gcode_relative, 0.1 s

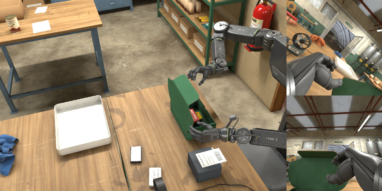R 562 -112 993, 66 64 -38, 66 -26 70, 33, tips 13 17 104, 18 61 106, 4 65 106, -11 81 102, -23 70 92. L 695 177 987, 37 -92 -14, -93 -38 -1, 30, tips 13 -18 104, 18 -60 105, 3 -60 105, -10 -61 102, -23 -63 92. Base. Camera 1092 974 1915, -16 -75 -64, -96 27 -6

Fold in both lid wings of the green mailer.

T1 G91 G1 X15.2 Y-15.3 Z4.4 A3.0 B2.8 C1.1 S30.1
T1 M100 (thumb) 0.0 1.1 -0.1
T1 M100 (index) 0.0 -1.9 0.0
T1 M100 (middle) 0.0 3.6 0.3
T1 M100 (ring) 0.0 -4.2 0.0
T1 M100 (little) 0.0 -3.7 0.1
